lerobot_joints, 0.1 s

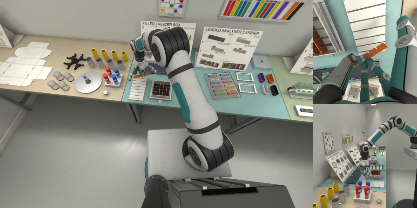R joints -24 53 77 0 49 8, 654 262 93, 2 0 -100, 96 27 2, 2, tips 0 -7 146, 103 -33 137, 7 7 147, -7 8 147, -102 -33 138. Torso joints 779. Base. Camera 7 186 855, 45 -2 -89, -5 -100 0
{"j1.pos": -23.8, "j2.pos": 53.3, "j3.pos": 76.7, "j4.pos": -0.2, "j5.pos": 48.8, "j6.pos": 8.0, "grip.pos": 1, "thumb_x.pos": 0.0, "thumb_y.pos": -7.4, "thumb_z.pos": 146.1, "index_x.pos": 102.6, "index_y.pos": -33.4, "index_z.pos": 137.2, "middle_x.pos": 6.5, "middle_y.pos": 7.4, "middle_z.pos": 147.2, "ring_x.pos": -6.5, "ring_y.pos": 7.5, "ring_z.pos": 147.5, "little_x.pos": -102.3, "little_y.pos": -33.4, "little_z.pos": 137.8, "t1.pos": 779.5, "forward.pos": 0.0, "left.pos": 0.0, "turn_left.pos": 0.0}

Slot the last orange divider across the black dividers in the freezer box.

{"j1.pos": -21.9, "j2.pos": 46.3, "j3.pos": 87.8, "j4.pos": 0.4, "j5.pos": 44.7, "j6.pos": -16.2, "grip.pos": 0, "thumb_x.pos": 0.0, "thumb_y.pos": -4.8, "thumb_z.pos": 144.8, "index_x.pos": 102.6, "index_y.pos": -32.8, "index_z.pos": 137.2, "middle_x.pos": 2.7, "middle_y.pos": 4.6, "middle_z.pos": 145.2, "ring_x.pos": -2.7, "ring_y.pos": 4.8, "ring_z.pos": 145.4, "little_x.pos": -102.0, "little_y.pos": -33.6, "little_z.pos": 138.2, "t1.pos": 779.4, "forward.pos": 0.1, "left.pos": 0.0, "turn_left.pos": 0.0}
